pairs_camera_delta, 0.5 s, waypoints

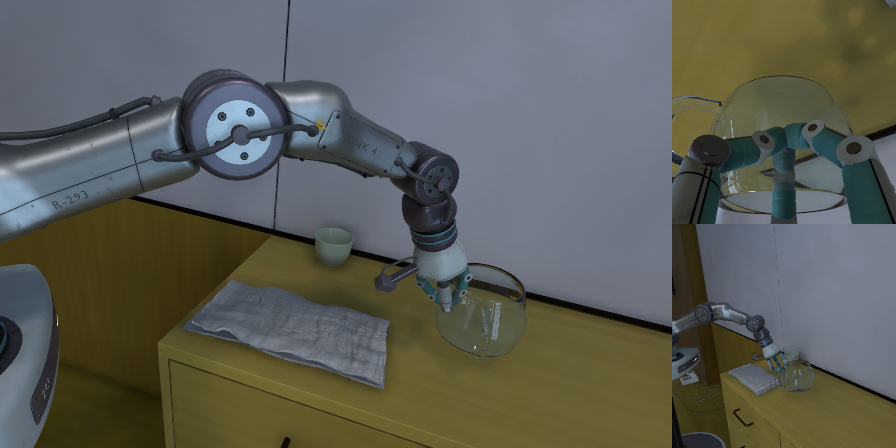R 169 119 585, 29 79 54, 12 -59 80, 0, tips 0 -3 117, 5 3 119, -10 6 123. Camera 1180, 13 -90 -41

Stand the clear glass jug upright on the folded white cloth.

position x=-185 y=-21 z=-26 rotation rx=+0.3 ry=-7.8 rz=-2.1 grip=+16 thumb thumb_x=+0 thumb_y=+11 thumb_z=-8 index index_x=-21 index_y=-12 index_z=-18 middle middle_x=+26 middle_y=-15 middle_z=-24
